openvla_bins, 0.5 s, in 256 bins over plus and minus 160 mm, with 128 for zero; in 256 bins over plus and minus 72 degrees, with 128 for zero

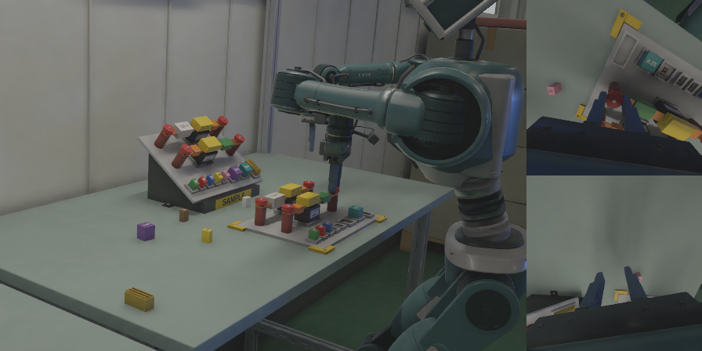R 163 -79 1850, -6 97 24, 96 12 -24, 36. L 182 26 1646, -8 97 24, -33 21 -92, 28. Base. Camera 480, 7 -97 -24

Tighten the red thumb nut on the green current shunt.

128 128 128 128 128 128 83 128 128 128 125 169 138 0 128 128 128
